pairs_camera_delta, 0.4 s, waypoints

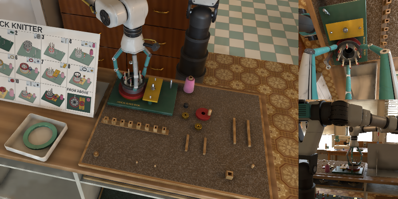R -60 -76 1032, -3 69 72, -76 45 -47, 86, tips 0 -48 199, 43 26 199, -43 26 199. Base. Camera 1583, 4 -69 -72

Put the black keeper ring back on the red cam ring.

position x=+0 y=+2 z=+3 grip=+2 thumb thumb_x=+0 thumb_y=-1 thumb_z=+0 index index_x=+1 index_y=+0 index_z=+0 middle middle_x=-2 middle_y=+1 middle_z=+0
